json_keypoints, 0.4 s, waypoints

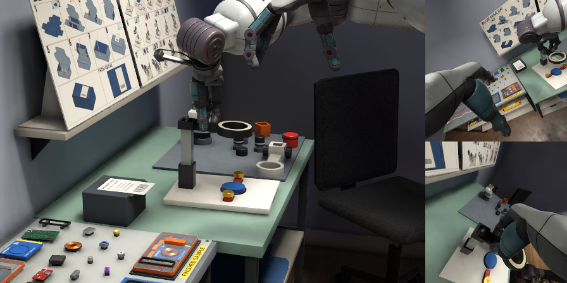R 815 77 194, -2 -3 -100, -3 -100 3, 22, tips 21 37 153, 29 78 154, 6 79 154. L 567 445 426, 0 0 -100, -100 0 0, 119, tips 22 14 152, 30 -130 154, 6 -130 154. Base. Camera 436 1715 662, 21 -93 -30, -98 -22 1
{"right": {"points": [817.1, 80.6, 313.5, 815.8, 98.0, 193.0, 814.7, 56.4, 194.2], "thumb": [21.4, 36.7, 153.0], "index": [28.7, 78.1, 154.4], "middle": [6.1, 79.1, 154.2]}, "left": {"points": [567.1, 445.1, 545.6, 497.7, 445.0, 425.5, 636.7, 444.8, 425.7], "thumb": [21.5, 13.6, 151.9], "index": [29.9, -129.6, 153.6], "middle": [5.8, -130.1, 154.5]}, "base": [0.0, 0.0, 0.000]}

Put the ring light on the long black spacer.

{"right": {"points": [822.4, 79.0, 276.9, 815.8, 90.1, 156.8, 815.5, 62.3, 157.5], "thumb": [26.6, 72.0, 138.9], "index": [29.4, 53.5, 145.5], "middle": [6.6, 66.7, 149.0]}, "left": {"points": [566.7, 444.9, 546.2, 497.4, 444.7, 426.1, 636.4, 444.5, 426.3]}}
